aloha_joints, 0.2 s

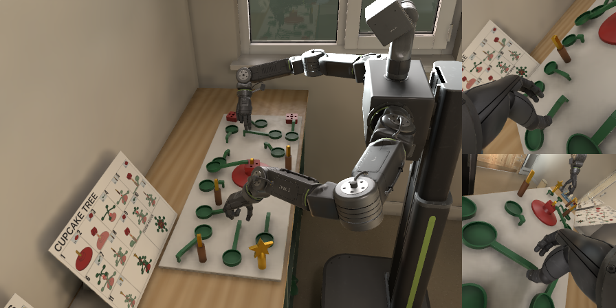R joints 76 44 -85 56 122 -79 -91, 569 -275 70, 0 0 -100, -11 99 0, 36, tips 13 15 104, 20 64 105, 5 64 105, -8 34 56, -18 33 50. L joints 103 76 -120 119 58 -45 47, 488 309 101, -1 0 -100, -99 17 1, 36, tips 13 -15 104, 20 -64 106, 5 -64 106, -8 -33 55, -18 -33 50. Torso joints 735. Base. Camera 249 1221 991, 22 -79 -57, -97 -21 -8
[1.802, 1.334, -2.086, 2.073, 1.005, -0.793, 0.819, 0.45, 0.013, -0.015, 0.104, 0.020, -0.064, 0.106, 0.005, -0.064, 0.106, -0.008, -0.033, 0.055, -0.018, -0.033, 0.050, 1.323, 0.770, -1.476, 0.985, 2.123, -1.381, -1.589, 0.44, 0.013, 0.015, 0.104, 0.020, 0.064, 0.105, 0.005, 0.064, 0.105, -0.008, 0.034, 0.056, -0.018, 0.033, 0.050, 0.735, 0.000, 0.000, 0.000]

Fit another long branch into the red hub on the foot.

[1.717, 1.219, -2.093, 2.057, 0.787, -0.849, 1.189, 0.46, 0.013, -0.015, 0.104, 0.020, -0.063, 0.106, 0.005, -0.064, 0.106, -0.008, -0.033, 0.054, -0.018, -0.033, 0.049, 1.325, 0.774, -1.475, 0.991, 2.123, -1.381, -1.586, 0.44, 0.013, 0.015, 0.105, 0.020, 0.064, 0.105, 0.005, 0.063, 0.105, -0.009, 0.034, 0.055, -0.018, 0.033, 0.051, 0.734, 0.000, 0.000, 0.000]
